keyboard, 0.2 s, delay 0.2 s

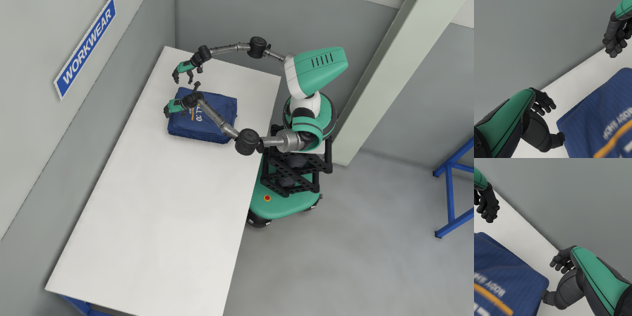R -91 1634 1465, 0 100 -7, -100 0 2, 49, tips 15 15 124, 21 79 125, 4 79 125, -13 79 122, -27 81 109. L -112 1644 1257, 2 100 7, 98 -1 -22, 49, tips 15 -15 124, 21 -79 126, 4 -79 125, -13 -79 122, -27 -81 109. Base. Camera 2623, 10 85 52, 99 -12 0

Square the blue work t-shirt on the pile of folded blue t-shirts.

R> a6 f12 s1 l3 x11 thumb 0 2 0 index 0 -4 0 middle 0 -4 0 L> a1 f12 w1 k1 e1 l2 x16 thumb 0 -1 1 index 0 2 0 middle 0 2 1
